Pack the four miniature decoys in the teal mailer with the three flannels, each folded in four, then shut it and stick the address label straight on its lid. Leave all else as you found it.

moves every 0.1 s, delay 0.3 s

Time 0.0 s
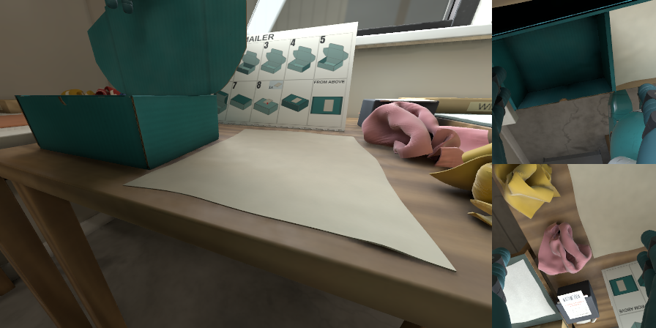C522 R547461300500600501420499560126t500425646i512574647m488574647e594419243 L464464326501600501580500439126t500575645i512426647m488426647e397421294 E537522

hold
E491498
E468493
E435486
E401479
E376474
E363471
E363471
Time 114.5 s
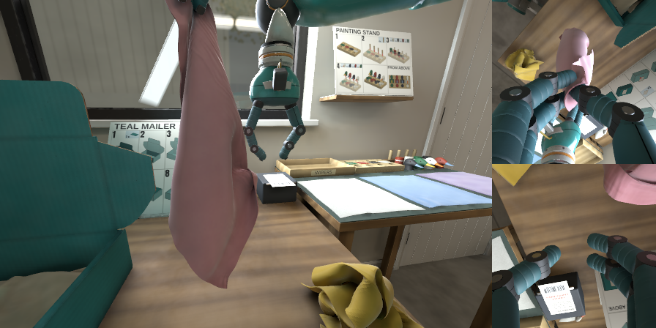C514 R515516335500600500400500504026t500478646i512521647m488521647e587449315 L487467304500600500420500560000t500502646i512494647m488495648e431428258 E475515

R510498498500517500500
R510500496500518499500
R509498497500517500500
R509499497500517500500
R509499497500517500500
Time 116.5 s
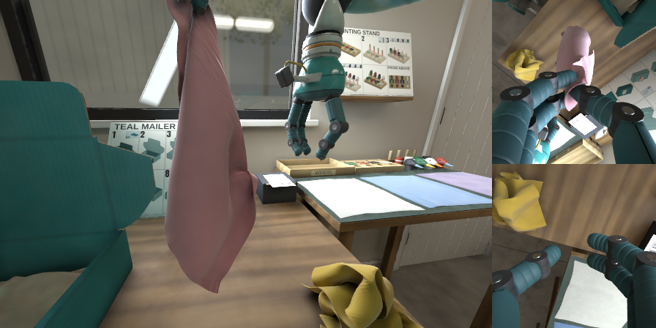C514 R532514331500600500453500588026t500478646i512521647m488521647e602446306 L487467304500600500420500560000t500502646i512494647m488495648e431428258 E475515

hold
hold
hold
hold
hold
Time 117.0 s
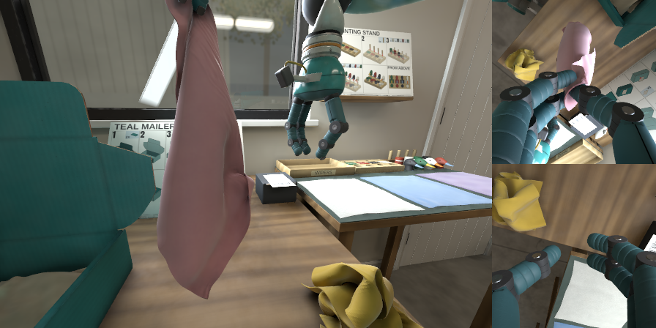C514 R532514331500600500453500588026t500478646i512521647m488521647e602446306 L487467304500600500420500560000t500502646i512494647m488495648e431428258 E475515

hold
hold
hold
hold
hold
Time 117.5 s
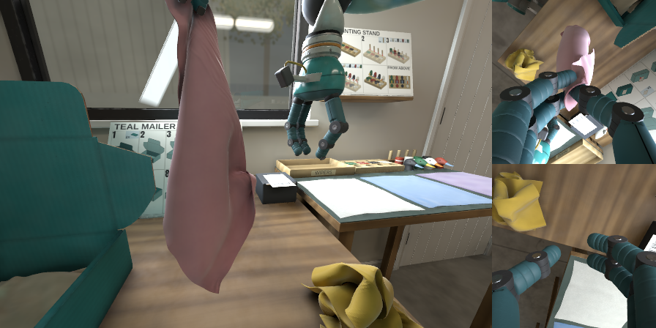C514 R532514331500600500453500588026t500478646i512521647m488521647e602446306 L487467304500600500420500560000t500502646i512494647m488495648e431428258 E475515

hold
hold
hold
hold
hold
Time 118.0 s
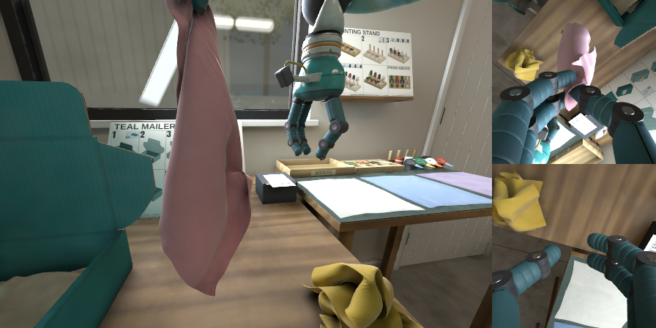C514 R532514331500600500453500588026t500478646i512521647m488521647e602446306 L487467304500600500420500560000t500502646i512494647m488495648e431428258 E475515

hold
hold
hold
hold
hold
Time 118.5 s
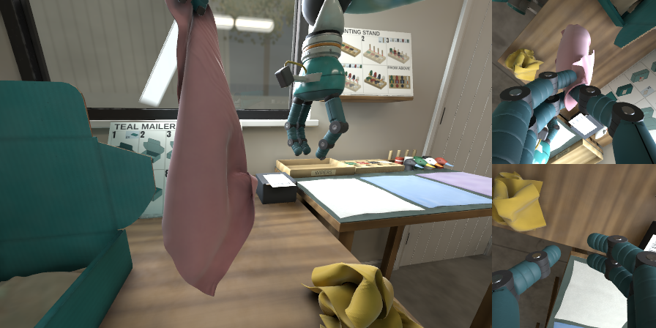C514 R532514331500600500453500588026t500478646i512521647m488521647e602446306 L487467304500600500420500560000t500502646i512494647m488495648e431428258 E475515

hold
hold
hold
hold
hold
hold
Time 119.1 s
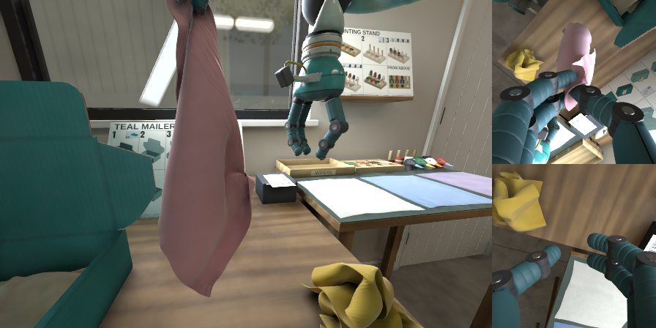C514 R532514331500600500453500588026t500478646i512521647m488521647e602446306 L487467304500600500420500560000t500502646i512494647m488495648e431428258 E475515

hold
hold
hold
hold
hold
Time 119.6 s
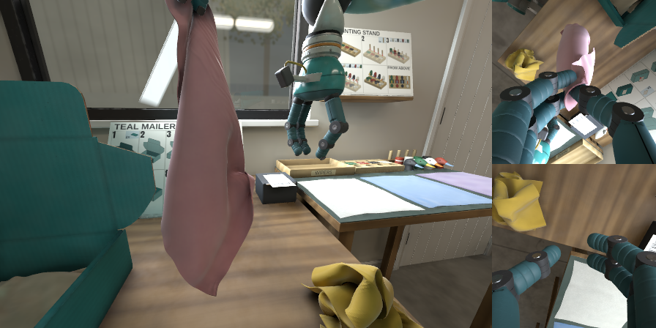C514 R532514331500600500453500588026t500478646i512521647m488521647e602446306 L487467304500600500420500560000t500502646i512494647m488495648e431428258 E475515

R499502500498500503500
R499503499496501507500
R499505497494501512500
R498506496493501515500
R497506497493501516500
R497506497493501516500
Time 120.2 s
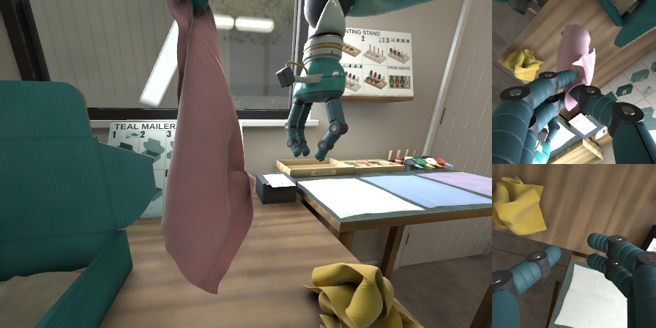C515 R531516330495600497453500588026t500478646i512521647m488521647e603448305 L486469304500600500420500560000t500502646i512494647m488495648e430429258 E475515

R497506497492501516500
R497506497492501516500
R497506497492502516500
R497507496492502516500
R498507497492501516500
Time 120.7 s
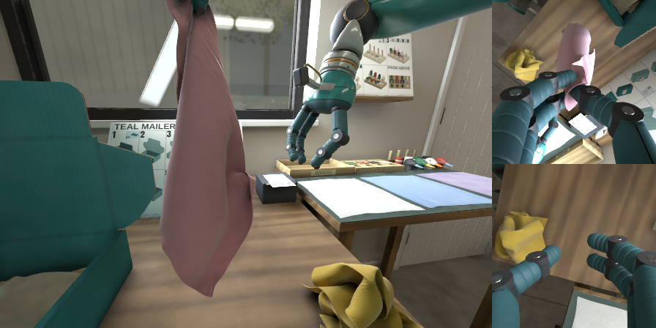C514 R530518328467593484455499589026t500478646i512521647m488521647e612450300 L487467304500600500420500560000t500502646i512494647m488495648e431428258 E475515

R497507497493501516500e504503496
R497507497493502516500
R497507497492502516500
R497507496492501516500
R497507497493501515500
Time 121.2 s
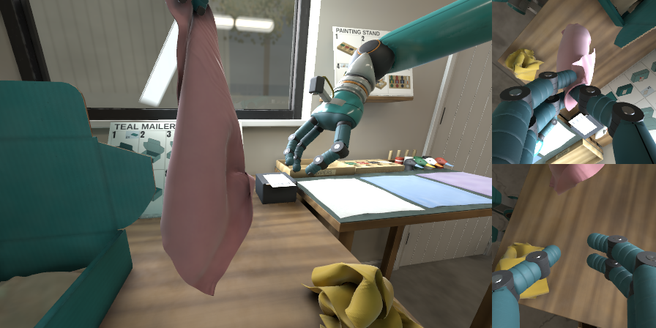C514 R528521326442577473457499590026t500478646i512521647m488521647e616453296 L487468304500600500420500560000t500502646i512494647m488495648e431428258 E475515

R497506498494501513500e503518501 Le500500501
R497505497495500510500e506525499 Le499500500
R498504497496500508500e508530496
R499501499497501507500e507523495
R500504498497501506500e505520496
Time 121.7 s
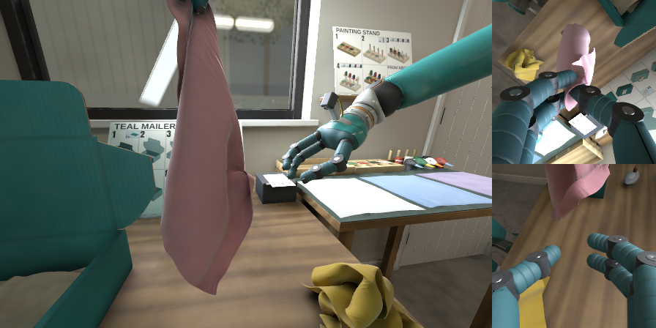C514 R526524324423554466460499591026t500478646i512521647m488521647e618459297 L487467304500600500420500560000t500502646i512494647m488495648e431428258 E475515

Re503511498
R500503499499500501500
hold
hold
hold
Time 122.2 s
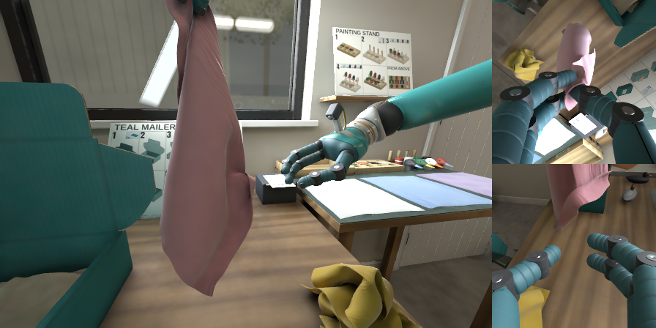C514 R525526323417543464460500592026t500478646i512521647m488521647e621471295 L487468304500600500420500560000t500502646i512494647m488495648e431429258 E475515

hold
L500500500500503500500
L500500500500507500500
L501500501500512500500
L501501501500514500500e502498500
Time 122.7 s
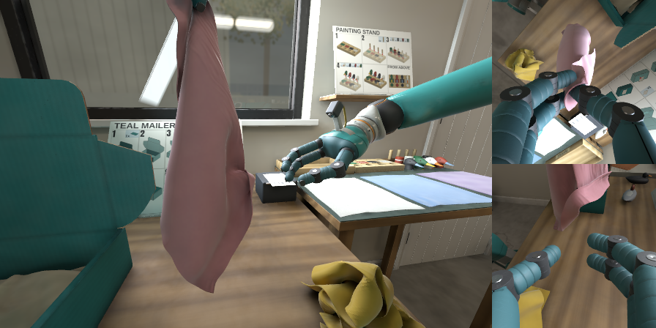C515 R527523322417543464461500592026t500478646i512521647m488521647e622468293 L488465302500600500420500560000t500502646i512494647m488495648e432426257 E475515

L501501501500515500500e502493497
L500500501500516500500
L500500501500516500500
L501501501500516500500
L501500501500516500500
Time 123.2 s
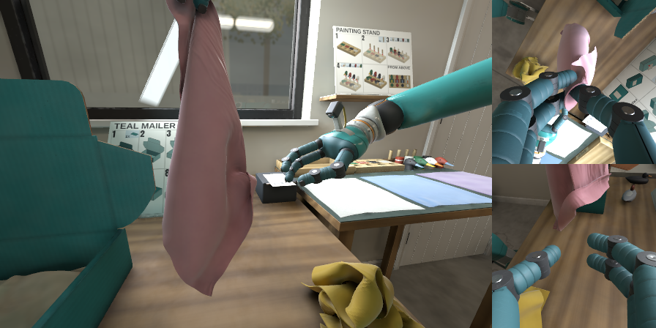C515 R525525323417542464460500592026t500478646i512521647m488521647e621470295 L487467304500600500434500575000t500502646i512494647m488495648e431427258 E475515

L501500501499516500500
L501500501500515500500
L501501501500515500500
L500501500500515500500e500498499
L500500501500516500500e501494497
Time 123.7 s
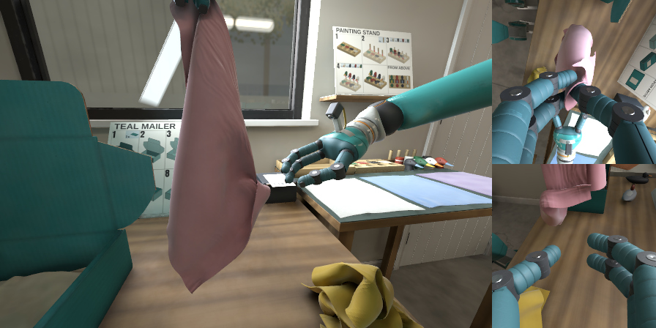C514 R525525323417543464460500592026t500478646i512521647m488521647e621470295 L487468305500600500459500591000t500502646i512495647m488495648e432429259 E475515

L500499501500516500500
R500500500 L500501501500516500500
L501500501500516500500
L501500500500515500500
L501501500500515500500
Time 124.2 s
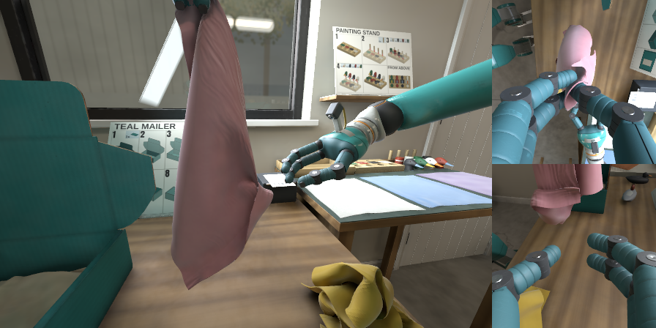C514 R525525323417543464460500592026t500478646i512521647m488521647e621471295 L488468305500600500487500599000t500502646i512495647m488495648e432428258 E475515

L501501501500516500500
L501501501500516500500
L501500501500516500500e502495498
L501500501500516500500
L500499501500515500500e501496498
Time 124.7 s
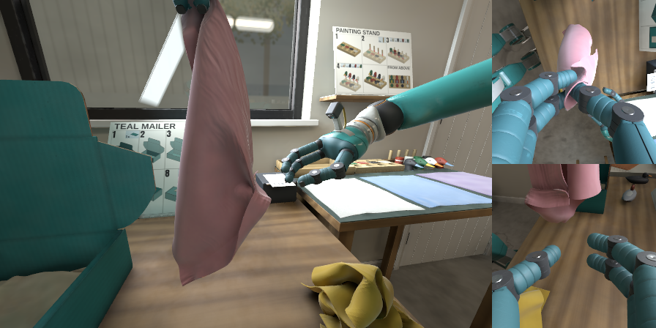C514 R525525323417543464460500592026t500478646i512521647m488521647e621470295 L488468305500600500516500599000t500502646i512495647m488495648e432430259 E475515

L500502501499515500500
L500500501500516500500
L501500501500516500500
L501500500500516500500
L501500500500515500500
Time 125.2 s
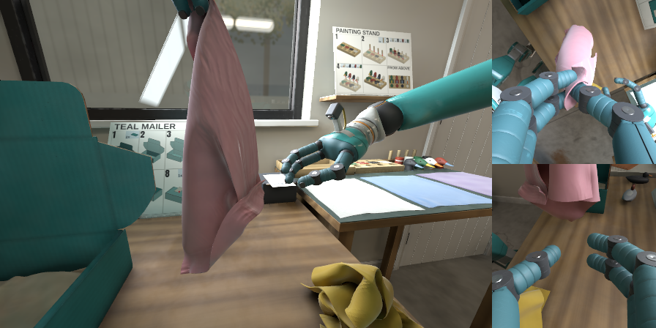C514 R525525323417543464460500592026t500478646i512521647m488521647e621471295 L488469306500600500544500590000t500502646i512495647m488495648e433429259 E475515

L501500501500515500500
L500501501500514500500
L500500501500513500500e500497498
L500500500500510500500
L501499500500507500500e502493497
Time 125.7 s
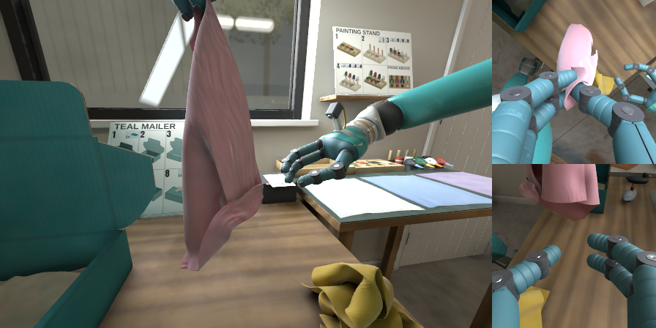C514 R525525323417543464460500592026t500478646i512521647m488521647e621470295 L489468306500600500568500574000t500502646i512495647m488495648e433430260 E475515

hold
hold
hold
hold
hold
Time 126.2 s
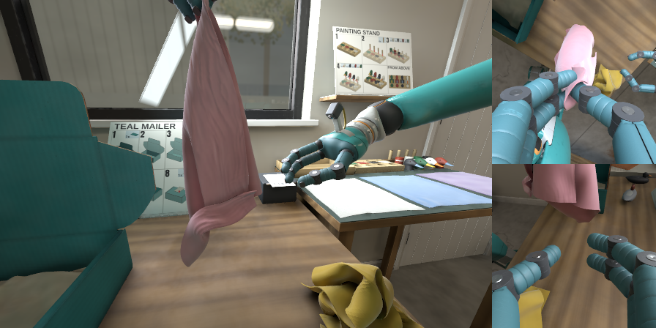C514 R525525323417543464460500592026t500478646i512521647m488521647e621470295 L489469307500600500578500562000t500502646i512495647m488495648e434428259 E475515

hold
hold
hold
hold
hold
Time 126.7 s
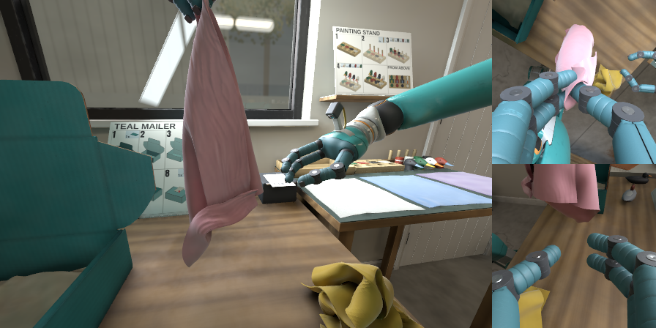C514 R525525323417543464460500592026t500478646i512521647m488521647e621470295 L489468306500600500578500562000t500502646i512495647m488495648e434428259 E475515

hold
hold
hold
hold
hold
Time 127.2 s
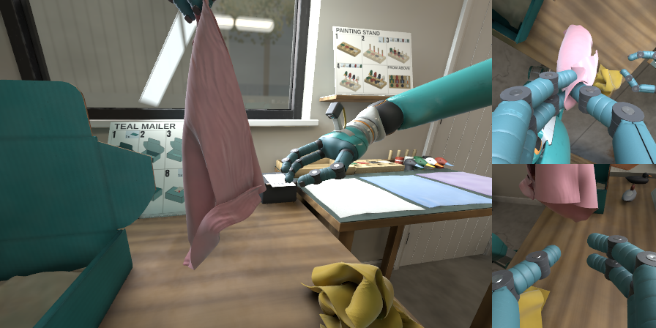C514 R525525323417543464460500592026t500478646i512521647m488521647e621470295 L489468306500600500578500562000t500502646i512495647m488495648e434428259 E475515

hold
hold
hold
Re500501500 L499469500e512481492
L500442500e525467486
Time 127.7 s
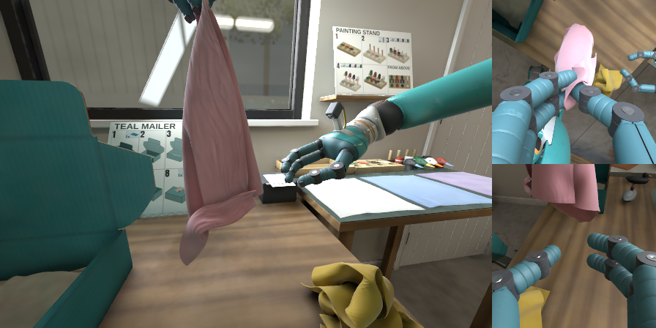C514 R525525323417543464460500592026t500478646i512521647m488521647e621470295 L489468306500600500578500562000t500502646i512495647m488495648e434428259 E475515

L501454499
L501491500
L499543502
L498582502
L499557500
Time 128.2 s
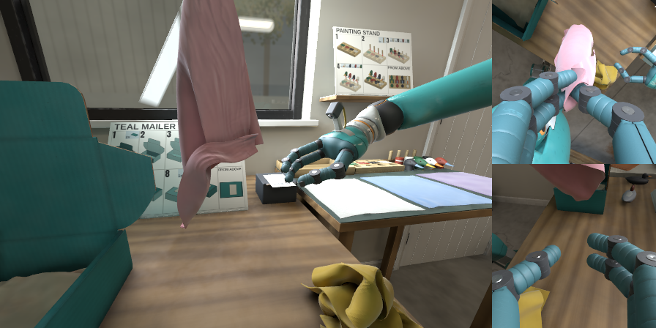C515 R525525323417542464460500592026t500478646i512521647m488521647e621471295 L489452306500600500578500562000t500502646i512495647m488495648e441420255 E475515

L500477499
L502416499e530462483
L502430497e530465483
L501470499e515484490
L498524502e490506502
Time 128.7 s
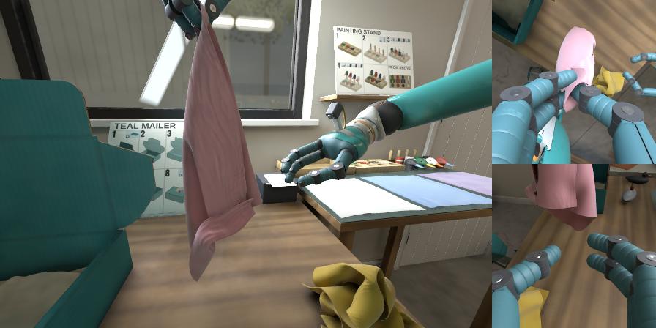C516 R524524325417543465461500592026t500478646i512521647m488521647e620470295 L488467309500600500579500561000t500502646i512495647m488495648e433425260 E475515

L498569502e472523510
L499586500
L500529499
L501447500
L502424499
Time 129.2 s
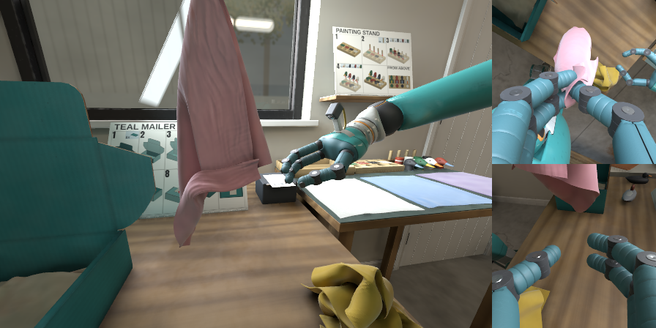C514 R525525323417543464460500592026t500478646i512521647m488521647e621471295 L489463307500600500578500562000t500502646i512495647m488495648e437421255 E475515

L501472498
L499515500
L498530502
L499526501
L501519499
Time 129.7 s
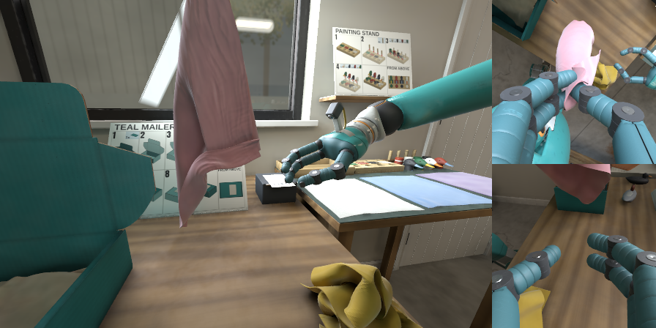C514 R525525323417542464460500592026t500478646i512521647m488521647e621471295 L489456306500600501578500562000t500502646i512495647m488495648e440419255 E475515

L501511499
L500505500
hold
hold
hold
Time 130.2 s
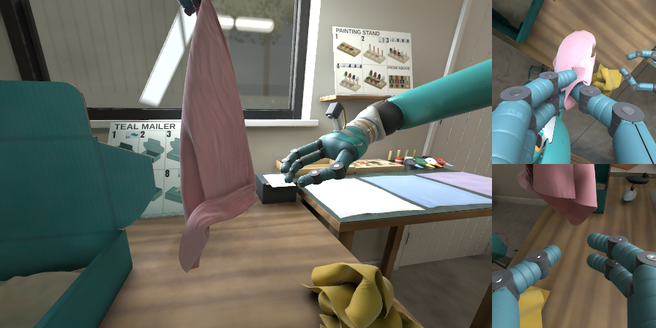C514 R525525323417543464460500592026t500478646i512521647m488521647e621471295 L489467306500600500578500562000t500502646i512495647m488495648e435423256 E475515

hold
hold
hold
hold
hold
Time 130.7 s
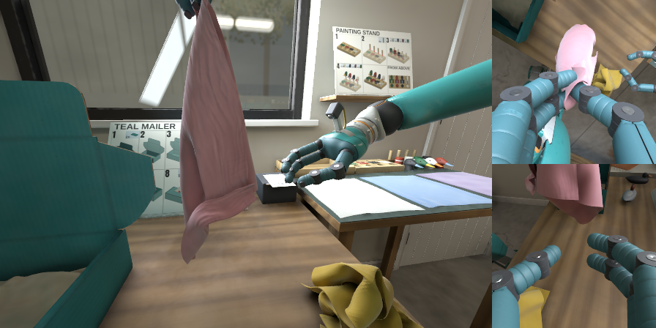C514 R525525323417543464460500592026t500478646i512521647m488521647e621471295 L489467307500600500578500562000t500502646i512495647m488495648e435424257 E475515

hold
hold
hold
hold
hold
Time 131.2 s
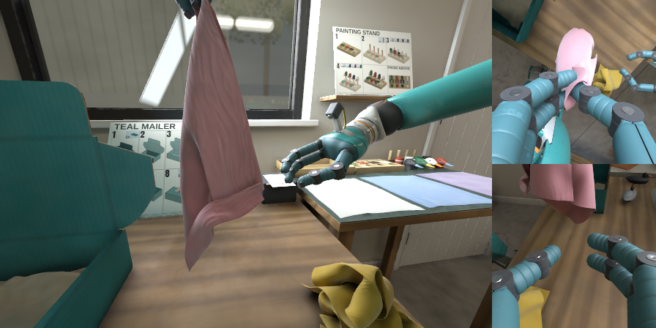C514 R525525323417543464460500592026t500478646i512521647m488521647e621471295 L489467307500600500578500562000t500502646i512495647m488495648e435424256 E475515

hold
hold
hold
hold
hold
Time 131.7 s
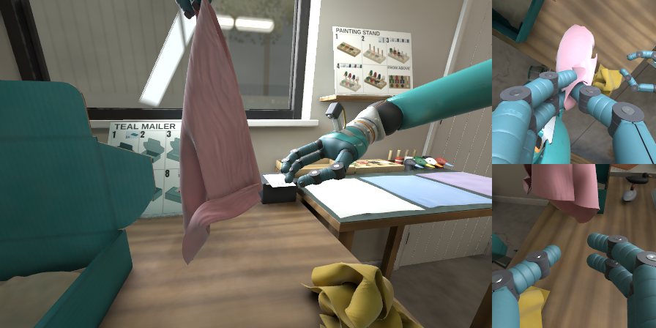C514 R525525323417543464460500592026t500478646i512521647m488521647e621471295 L489467307500600500578500562000t500502646i512495647m488495648e435423256 E475515

hold
hold
hold
hold
hold
